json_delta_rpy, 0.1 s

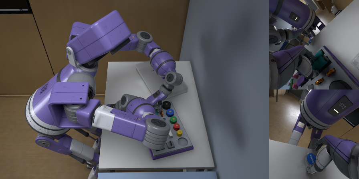R 171 -29 42, 0 0 -100, -92 39 0, 63, tips 15 8 124, 24 85 125, 6 86 126, -10 40 66. L 401 18 60, 6 -25 -97, 97 23 0, 24, tips 15 -27 124, 24 -67 125, 6 -66 125, -10 -43 56. Base. Camera 290 -776 1141, 1 66 -75, 100 -1 0

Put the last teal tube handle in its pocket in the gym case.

{"right": {"position": {"x": 0.0, "y": -0.1, "z": -2.3}}, "left": {"position": {"x": 0.1, "y": -0.1, "z": -1.7}, "grip": 0.10}}
